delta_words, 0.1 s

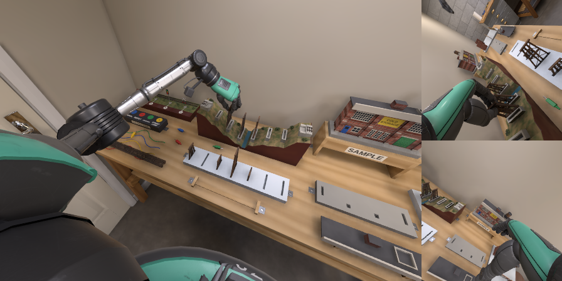R 435 168 145, 0 100 0, 41 0 91, 96, tips 15 -12 123, 21 106 124, 4 106 125, -13 107 122, -28 104 102. L 75 381 527, 20 94 29, -89 5 46, 0, tips 15 -39 124, 24 -53 125, 6 -53 125, -10 -42 56, -22 -42 51. Base. Head 24 46. Camera 1437, -1 73 68, 100 1 0

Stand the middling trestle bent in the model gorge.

R right 1 L right 7 down 12 away 19 tipaway 1 tipright 1t502486495i498508497m500506497r500500501l500500500 B500500500
